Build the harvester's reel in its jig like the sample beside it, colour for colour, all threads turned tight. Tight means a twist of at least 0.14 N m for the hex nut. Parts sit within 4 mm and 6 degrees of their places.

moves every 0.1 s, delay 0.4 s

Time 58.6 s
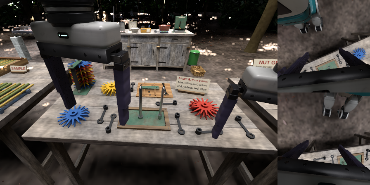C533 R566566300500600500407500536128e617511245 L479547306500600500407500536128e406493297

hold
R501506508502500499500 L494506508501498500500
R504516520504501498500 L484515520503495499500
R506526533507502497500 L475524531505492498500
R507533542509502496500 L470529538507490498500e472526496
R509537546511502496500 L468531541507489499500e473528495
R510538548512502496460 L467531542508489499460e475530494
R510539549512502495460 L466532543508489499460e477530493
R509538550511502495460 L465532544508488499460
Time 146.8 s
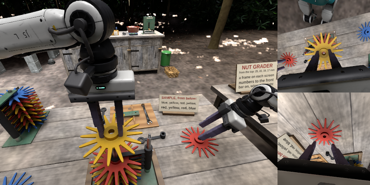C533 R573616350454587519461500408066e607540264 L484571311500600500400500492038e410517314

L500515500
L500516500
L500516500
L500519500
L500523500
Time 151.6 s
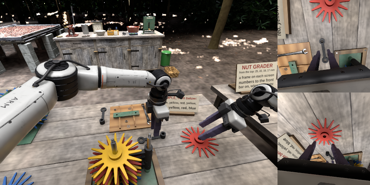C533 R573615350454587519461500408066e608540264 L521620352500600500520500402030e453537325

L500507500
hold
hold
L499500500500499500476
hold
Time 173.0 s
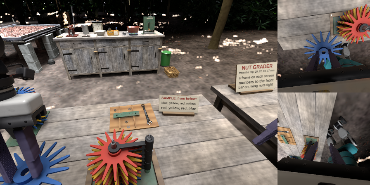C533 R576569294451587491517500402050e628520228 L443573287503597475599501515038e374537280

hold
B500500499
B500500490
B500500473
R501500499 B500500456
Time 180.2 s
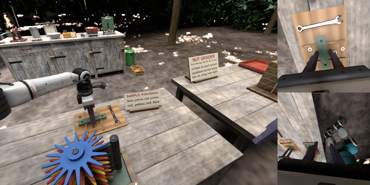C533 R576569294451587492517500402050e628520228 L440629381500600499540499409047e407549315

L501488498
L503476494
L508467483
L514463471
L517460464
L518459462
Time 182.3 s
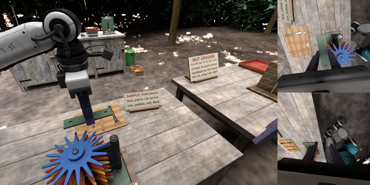C533 R576569294451587491517500402050e628520228 L463574329500600500541500409035e396531308

L512503477
L515504469e504495503
L515504469e506494504
L512503474e506495504
L509503482
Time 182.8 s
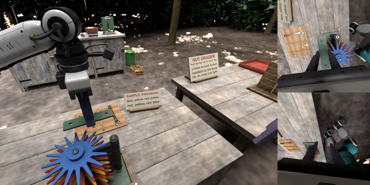C533 R576569294451587491517500402050e628520228 L465574325500600500541500409035e396531308

L505504490
L501505497
L500506500
L500506500
L500504500
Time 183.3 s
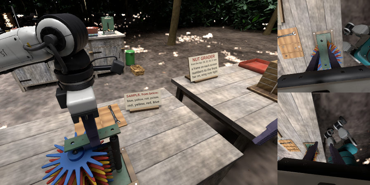C533 R576569294451587491517500402050e628520228 L472576311500600500541500409035e399528310

hold
hold
hold
L500504500
L500508500
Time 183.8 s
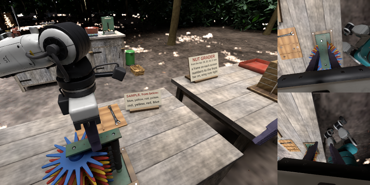C533 R576568294451587492517500402050e628520228 L472579310500600500541500409035e399529310

L500506500
hold
hold
L500499500500500500511
hold
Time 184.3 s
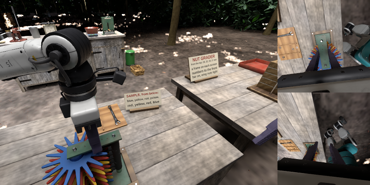C533 R576568294451587492517500402050e628520228 L472581310500600500541500409035e399530310

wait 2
L500499500500501500500
L499490503500502500500
L496482509500504500500
L489484524500511500500
L482491540500518500500
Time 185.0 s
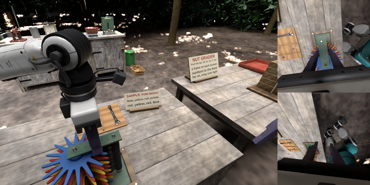C533 R576569294451587492517500402050e628520228 L472582311500600500541500409046e399530310

L478501548500521500500
L478510549500522500478
L479522546500521500500
L481532542501519500500
L484540536501517500500
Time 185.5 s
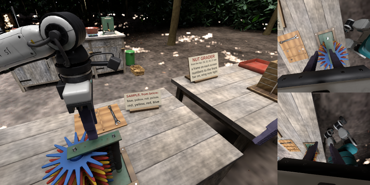C533 R576569294451587492517500402050e628520228 L468575321500600500525500403046e397530309

L486545532501515500500e499509499
L487548530501514501500e499510500
L488547528502513500500
L489543524501511500500
L491536521501510500500
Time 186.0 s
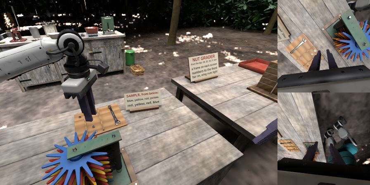C533 R576568294451587492517500402050e628520228 L457588344501600499488499401024e394537307

L493528517501508500500
L495521512501505500500
L497512507501503500500
hold
hold
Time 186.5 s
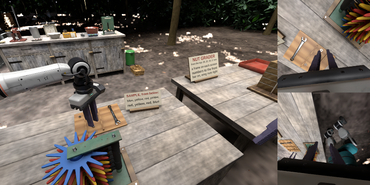C533 R576568294451587492517500402050e628519228 L451610357500600499467499406024e396543308

hold
L501509500
L501518500
L500523500
L499523501
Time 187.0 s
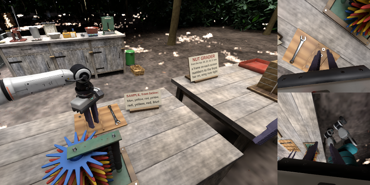C533 R576568294451587492517500402050e628519228 L449617362500600500460500408024e396545309

L500519501
L500514500
L500508500
hold
hold
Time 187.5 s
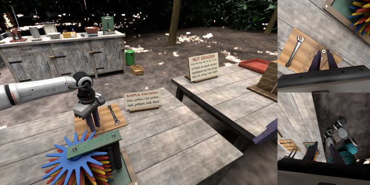C533 R576568294451587492517500402050e628519228 L449626362500600500460500408024e397548309

hold
L500501500
L500501500500499500486
hold
hold
hold
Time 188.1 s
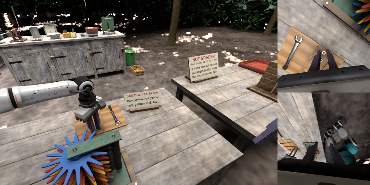C533 R576568294451587492517500402050e628519228 L449630362500600500460500408024e398549310

hold
L500501500500500500495
L500499499500500500495
L500488498
L501473495
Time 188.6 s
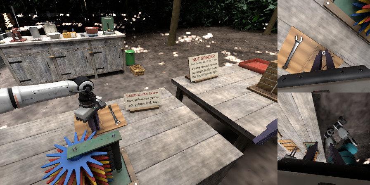C533 R576568294451587492517500402050e628519228 L449629362500600500461500408014e397549309

L503460485
L505453475
L505449470e488482491
L505448468
L506448468
L506448467
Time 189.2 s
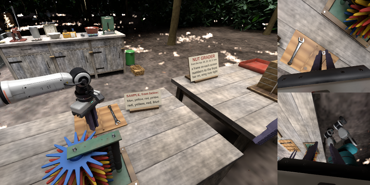C533 R576568294451587491517500402050e628519228 L450616358500600501461501408014e395546308

L507451463
L507456458
L508463452
L510470449
L509478450e501488499
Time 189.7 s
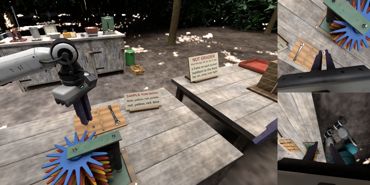C533 R576569294451587491517500402050e628520228 L453588340500600501461501408014e390538303

L508484454e502489500
L506489464e503492501
L505492474e503492501
L503496485e502496501
hold
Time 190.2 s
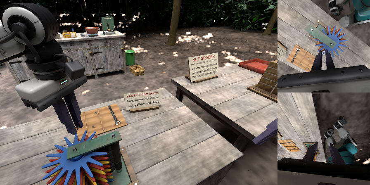C533 R576569294451587491517500402050e628520228 L458572314500600502461501408014e388532301

hold
hold
L501507500
L501515500
L501516500
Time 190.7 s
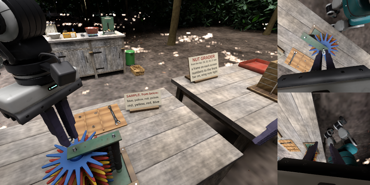C533 R576569294451587491517500402050e628520228 L459569305500600500461500408014e389529302

L501513500
L501510500
L500508500
L500507500
L500507500
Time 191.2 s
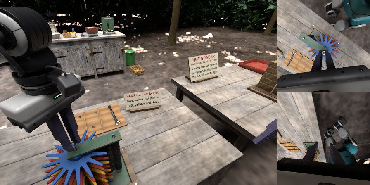C533 R576569294451587492517500402050e628520228 L460574305500600500461500408014e389531301

L500506500
L500505500
hold
hold
hold
